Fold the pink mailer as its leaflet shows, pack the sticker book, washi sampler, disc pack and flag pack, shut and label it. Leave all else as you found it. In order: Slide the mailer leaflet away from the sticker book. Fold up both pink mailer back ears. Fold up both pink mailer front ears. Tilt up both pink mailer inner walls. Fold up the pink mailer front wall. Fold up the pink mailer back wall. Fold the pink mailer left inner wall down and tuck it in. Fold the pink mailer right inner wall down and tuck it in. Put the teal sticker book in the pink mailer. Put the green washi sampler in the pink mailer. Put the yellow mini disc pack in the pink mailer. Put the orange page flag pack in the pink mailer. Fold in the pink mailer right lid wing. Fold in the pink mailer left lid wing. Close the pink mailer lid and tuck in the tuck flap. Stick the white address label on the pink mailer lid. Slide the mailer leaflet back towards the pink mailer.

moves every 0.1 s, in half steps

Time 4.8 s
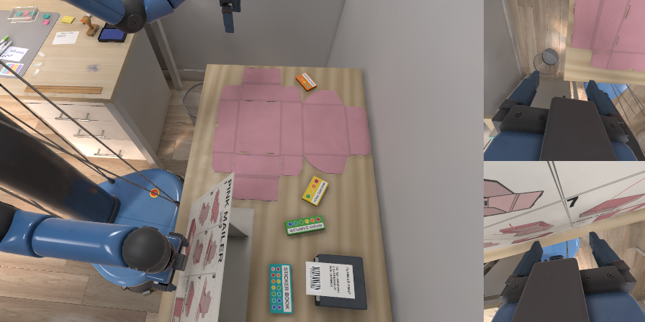C563 R449686276500600500479500402094e370630288 L484659468500600500479500402094e419616423

R500500500500500500497
R496494508 L506504472
R490486522500500500485 L515512430498500502489
R486482530 L521518398496502504500
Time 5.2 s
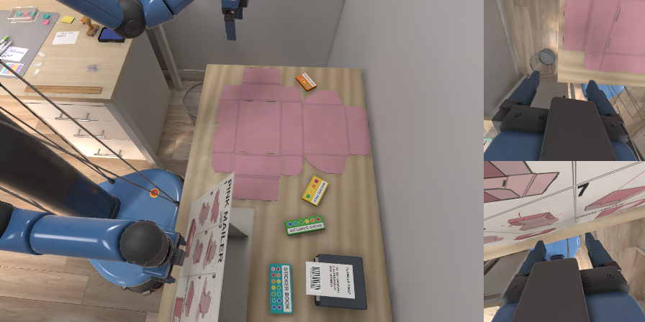C563 R448684279500600500479500402079e369630288 L487661458499600499479499402094e419617420

R486482530500500500489 L525518384496502504478
R486482528 L525520376496502504500
R488482528500500500489 L525522376496502504475
R488482528 L523522376496502502500
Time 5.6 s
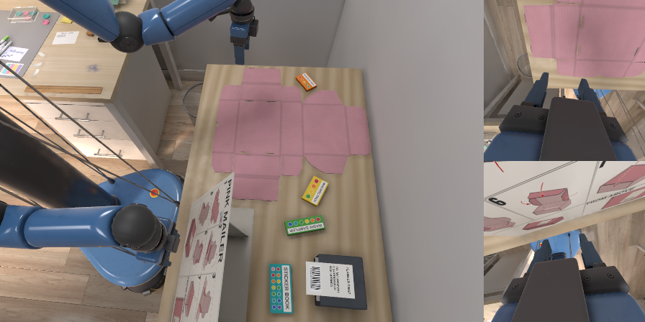C563 R445680286500600499479499402057e366630289 L492666430496600497478496403061e419620409

R486482530502500500488 L525520376496502502489
R486480528 L525520376
R486482528500500502495 L523520376496502500490
R488482530 L523520376
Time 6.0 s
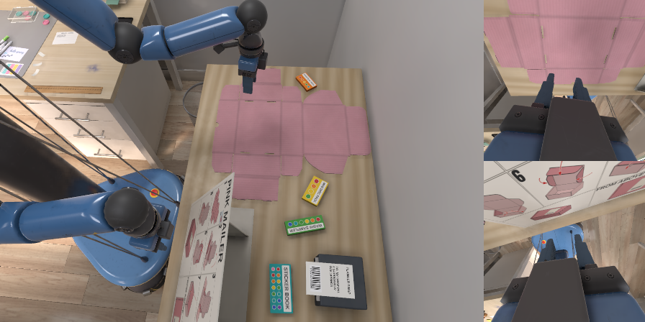C563 R442676292499600500479499402040e364630290 L498671402495600495476494403040e421620400

R486480530 L523518376496502500500
R486480532 L523518376494502500500
R484478534 L521518376494502498500
R486480530 L521518378
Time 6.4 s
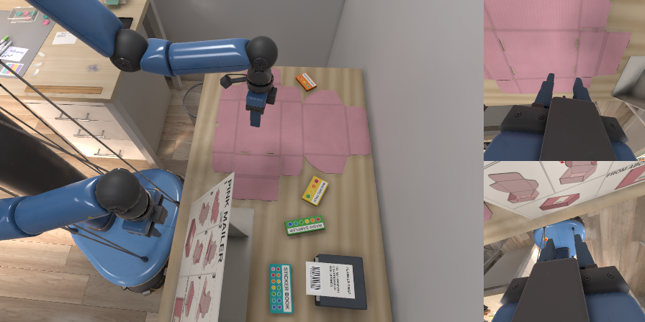C563 R439671299500600499479499402040e362631290 L503675375495600492475491404040e425617390

R488486522 L521516382496500496500
R494492512 L517512402496500496500
L511510430
L506506460498500498500
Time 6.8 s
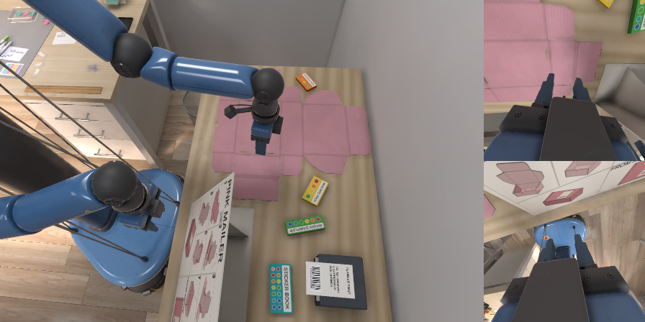C563 R438670302499600500479500402040e361631290 L506678355497600491475490404040e431613381

L504500486
R500500502500500498500
hold
hold
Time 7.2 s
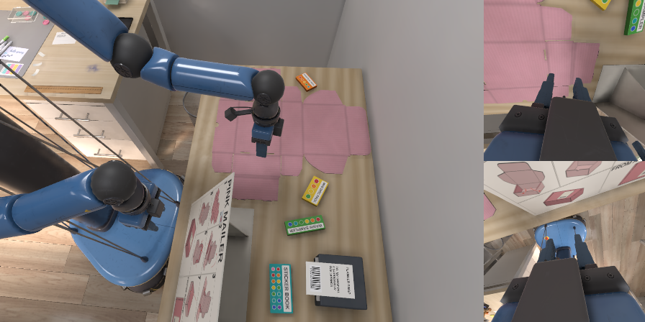C563 R438670302500600500479500402040e361631290 L506678355497599490475490404040e431613381

hold
hold
B500501500
B501502501
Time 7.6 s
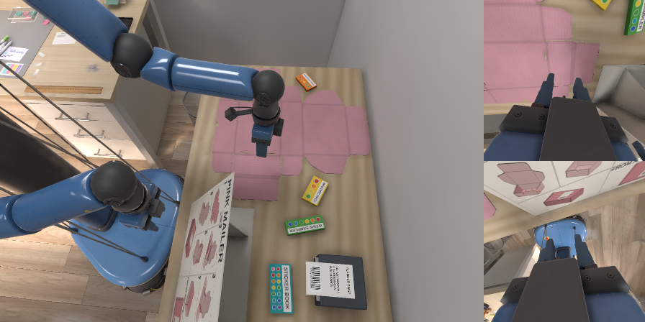C563 R438670302500600500479500402040e361631291 L506678355497599490475490404040e431613381

B502504502
L500500500 B503505503
B503506503
B504507503
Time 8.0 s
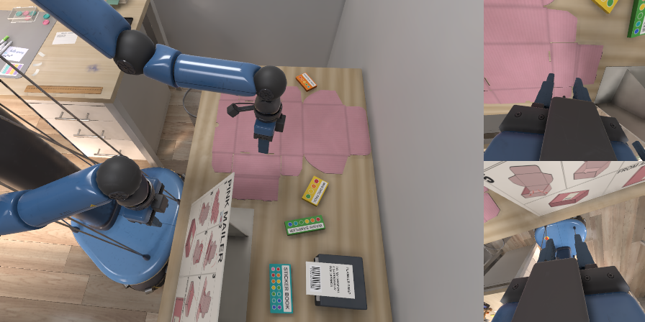C563 R440670305500600500480500402040e363631292 L508678358497599490475490404040e432613383

B504508504
B504508504
B504508504
B504509504
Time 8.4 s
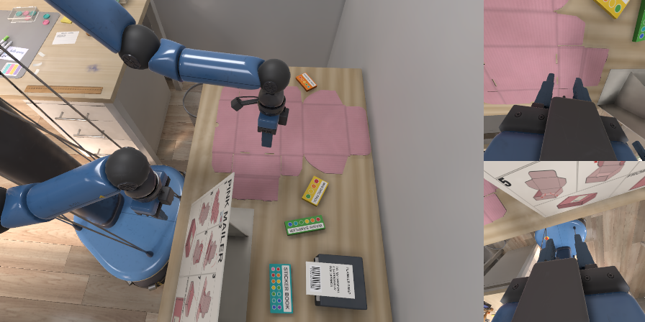C563 R443670310500600500481500402040e367631297 L511678364498599490477490403040e435613389

B505509505
B505509505
B504508504
B503507503
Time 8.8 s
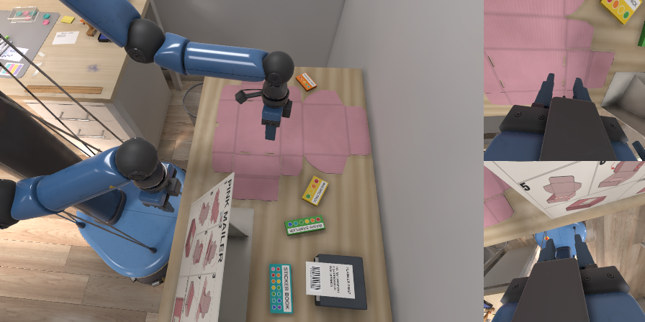C563 R446670314500600500482500402040e369631299 L513678369498599490478490403040e436613392

B503506503
B503505503
B502504502
B501503501
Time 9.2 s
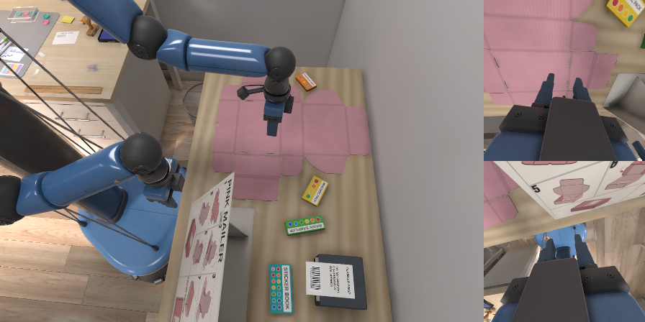C563 R448670316500600500483500401040e371631302 L514678372498599490479490403040e438613395

hold
hold
hold
hold
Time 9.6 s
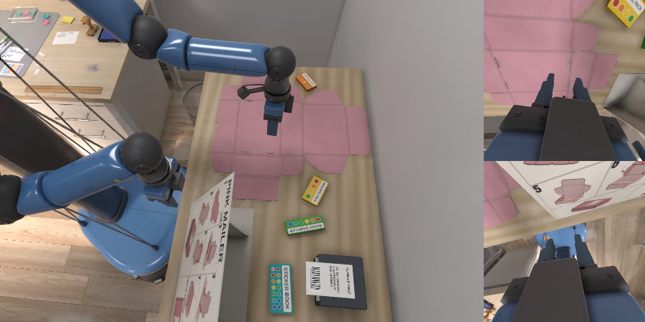C563 R448670317500600500483500401040e372631302 L514678372498599490479490403040e438613395

hold
hold
hold
hold
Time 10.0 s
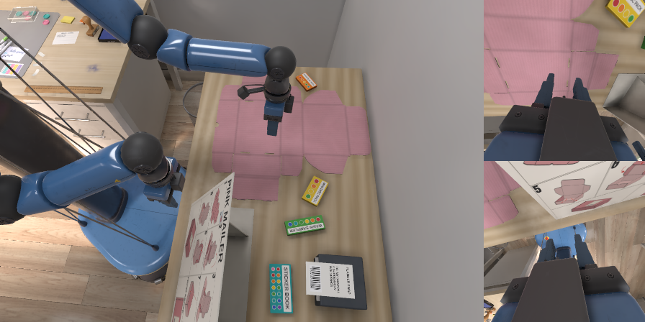C563 R448670317500600500483500401040e372631302 L514678372498599490479490403040e438613395

hold
hold
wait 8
R491496512506474500500
R483492523512448499500
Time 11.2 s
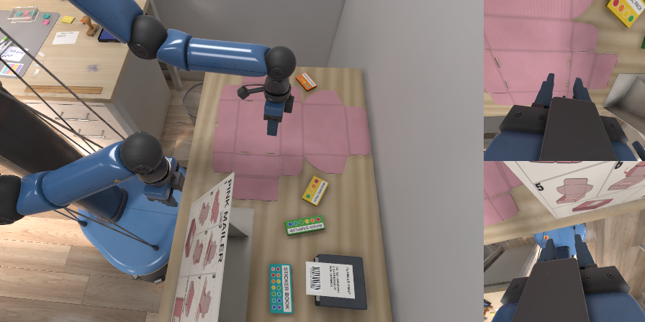C563 R447670318500600502491502400040e371631302 L514678372498599490479490403040e438613395

R476490529514436497500
R474490533516430497500
R474488535518428495500
R476488535519426491500
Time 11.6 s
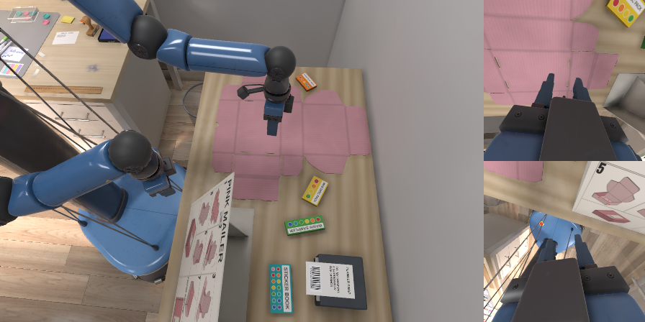C563 R442667325499599514542513410040e367631301 L514678372498599490479490403040e438613395

R476490533519428489500
R474490533521430489500
R474490533523432485500
R476492531523438483500
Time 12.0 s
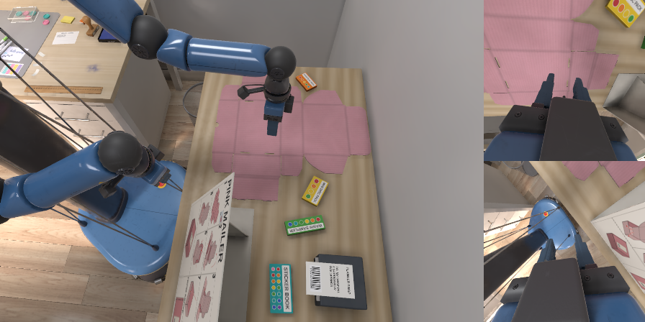C563 R436665332497596528584518448040e363631300 L514678372498599490479490403040e438613395

R483494523519452485500
R487496515515468491500
R493498510508484496500
hold
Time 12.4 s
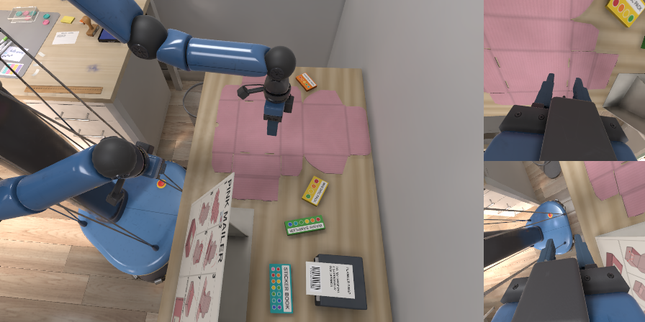C563 R434664336495592538596515475040e360630300 L514678372498599490479490403040e438613395

hold
hold
R487502485492520506500
R471504472481540513500
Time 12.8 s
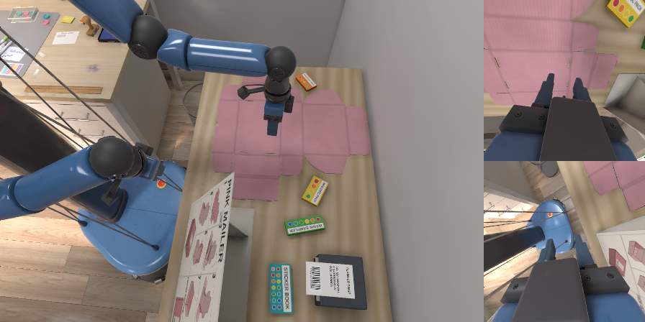C563 R432665334496594534592517464040e359630300 L514678372498599490479490403040e438613395

R462508468477552519500
R458510464477558519500
R456510464479560517500
R458510464481562513500
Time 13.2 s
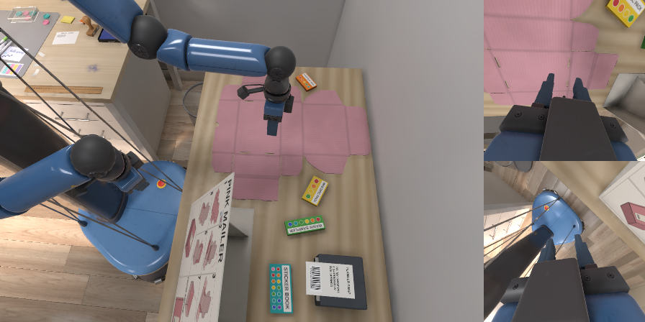C563 R422667326495598520564518425040e351629297 L514678372498599490479490403040e438613395

R458512464481564509500
R456514464484566507500
R456514464484566505500
R456514464486564503500
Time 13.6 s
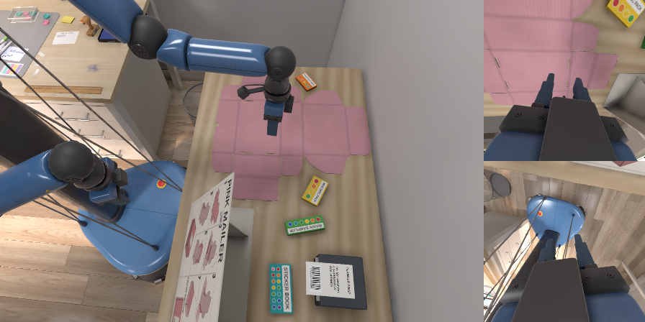C563 R413670318498600509519509402040e339626294 L514678372498599490479490403040e438613395

R458512466486562501500
R462512470488558501500
R469508476490544499500
R479506483492530500500
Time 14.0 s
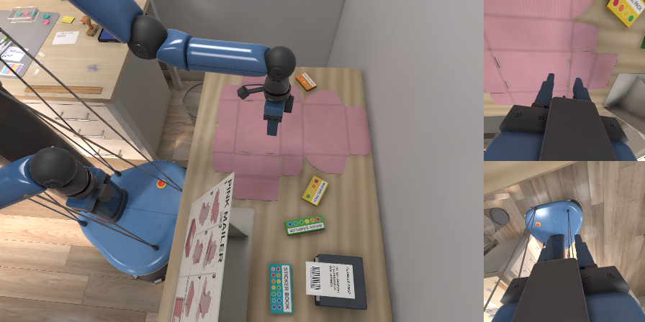C563 R405672312500600501480501402040e329622291 L514678372498599490479490403040e438613395

R490504491496516500500
hold
hold
hold
B504501503
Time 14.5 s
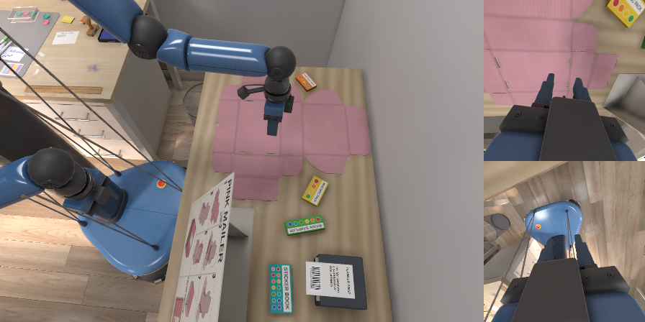C563 R405672311500600500476500403040e328621290 L514678372498599490479490403040e438613395

B510503508
B518504513
B524506517
B529507521
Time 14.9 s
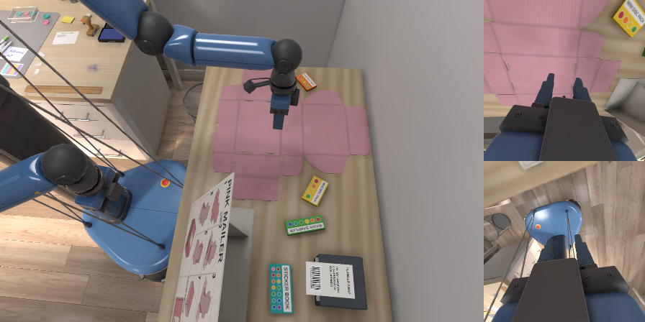C563 R413672313500600500479500402040e337621290 L520678378499599490482490402040e443613399

B532508524
B534509526
R498498500 B534509526
B533509524
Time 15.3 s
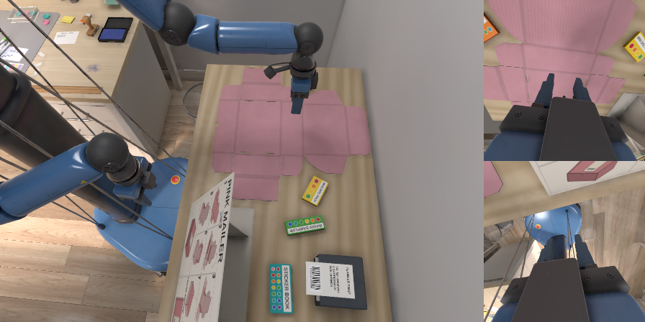C563 R432672320500600500487500401040e358621290 L534678393499599490490490401040e455613407

B529508522
B525506519
B519504515
B513503510
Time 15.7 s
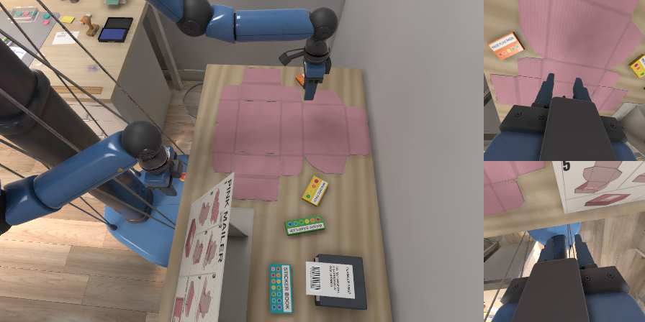C563 R446672326500600500493500400040e374621292 L544679405499599490496490401040e464613414

hold
hold
hold
hold
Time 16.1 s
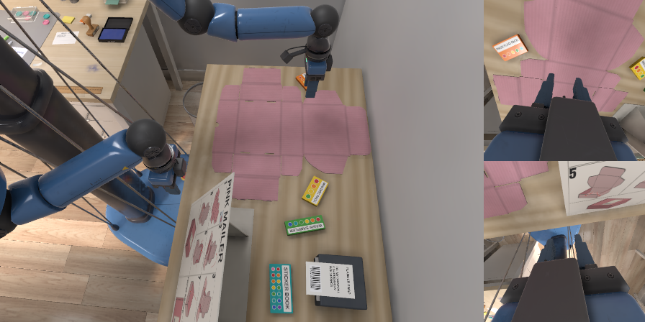C563 R447672326500600500494500400040e375621292 L544678406500599490497490401040e465613415

hold
hold
hold
hold
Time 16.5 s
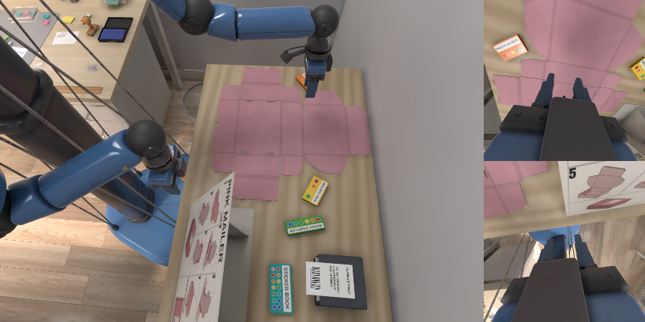C563 R448672326500600500494500400040e375621292 L544678406500599490497490401040e465613415

hold
hold
R500508500e500508500 L500506500e500508500
R500524500e500524500 L500524500e500524500
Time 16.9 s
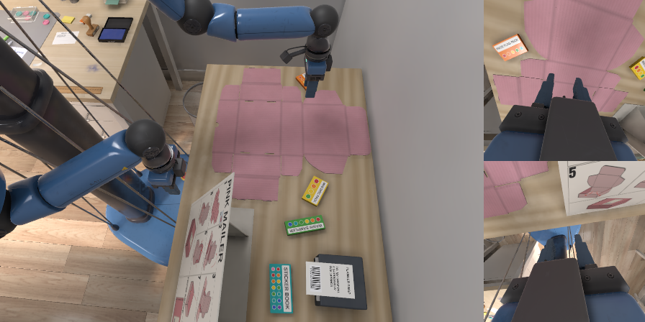C563 R447673326500600500494500400040e375622292 L544679406500599490497490401040e465613415

R500536500e500538500 L500538500e500538500
R500540500e500542500 L500542500e500542500
R500534500e500538500 L500534500e500538500
R500522500e500526500 L500520500e500524500
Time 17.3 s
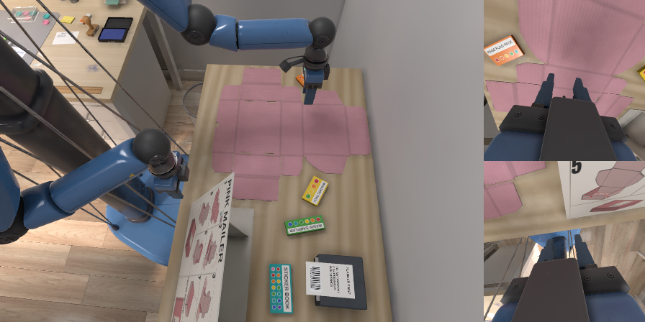C563 R447681326500600500494500400040e375630292 L544687406500599490497490401040e465622415

hold
hold
hold
hold
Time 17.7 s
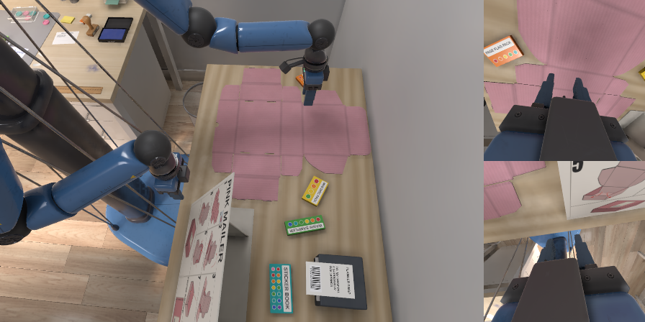C563 R447682326500600500494500400040e375631292 L544688406500599490497490401040e465623415

L471490466495478513500
R502500500 L443480429490454524500
R502500500 L429472411488444532500
R502500500 L422468403487440538497
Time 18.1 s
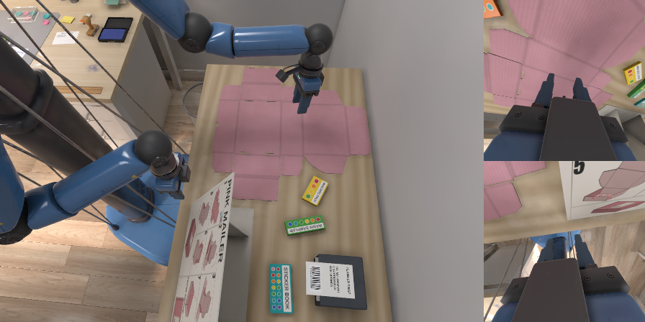C563 R448682326500600500494500400040e376632292 L534684393488598482526486405040e461625412

L418468402486440540500
R500500502 L418468402486440542500
R500500502 L418468402485440544500
L418466402485442546500
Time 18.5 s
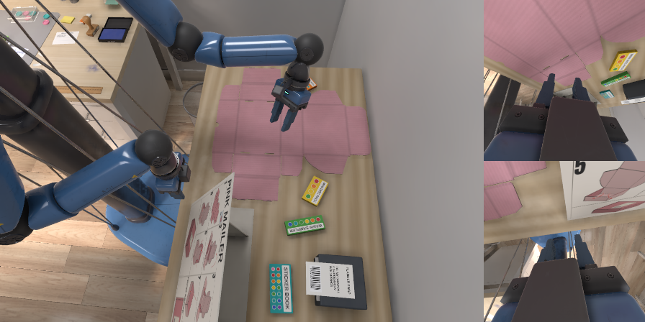C563 R448683326500600500494500400040e376632292 L514677369470587460573494432037e452630408

L416462402485446546500
L416460404484448548500
L415458408486448550500
L417456410486450552500
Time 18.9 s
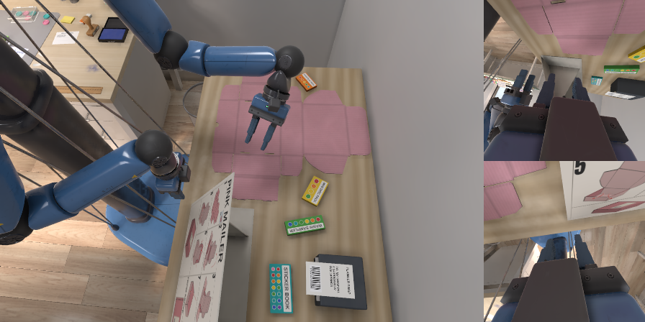C563 R448683326500600500494500400040e376632292 L498669351463572441591516461037e443634407

L419454411487452553500
L423456418488456551500
L439466436490464541500
L459476455493476527500
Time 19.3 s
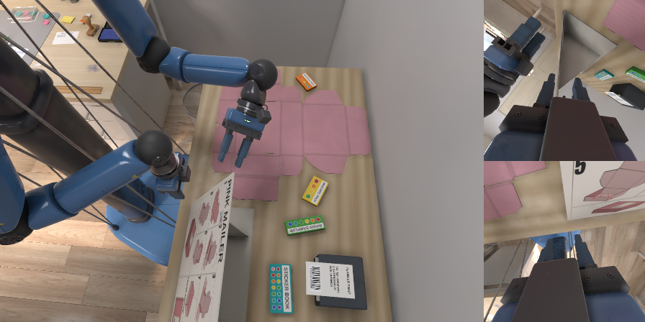C563 R448683326500600500494500400040e376632292 L481660332463552423587548490037e429639409

L481486477494488515500
L495496495497496505500
L500500500
hold
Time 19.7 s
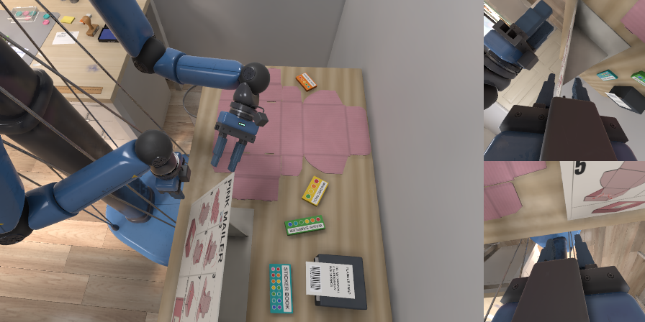C563 R448683326500600500494500400040e376632292 L479659331463549421585552492037e428639409

L499500494
L497500468
L495500443500498500492
L496500437
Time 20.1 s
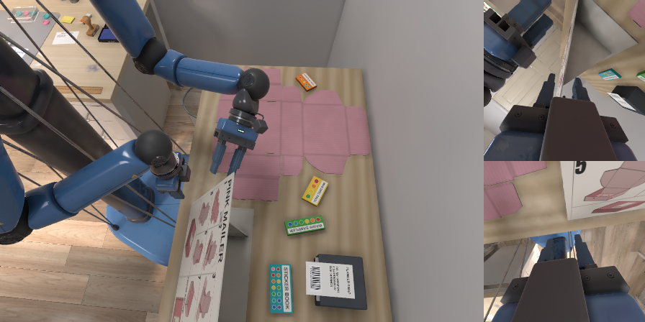C563 R448683326500600500494500400040e376632292 L479659324464549421585552493037e430638407

L497500446500500500485
L498498456
L498500467
L498498481
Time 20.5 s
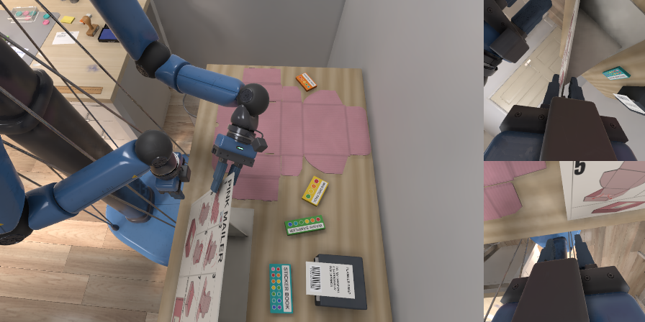C563 R448683326500600500494500400040e376632292 L478659313463549421585552492022e433637403

hold
hold
L500500500500500500478
hold
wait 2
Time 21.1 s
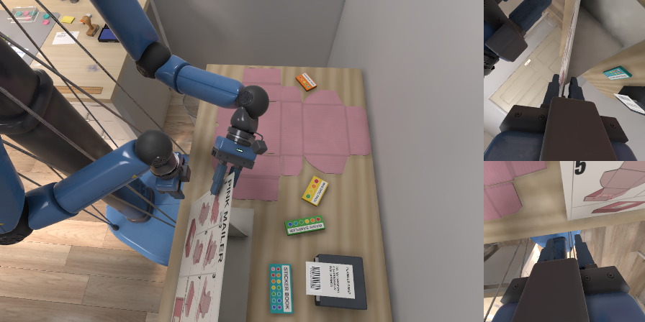C563 R448683326500600500494500400040e376632292 L478659313463549421585552493022e433637403

hold
hold
L499502498
L496500481
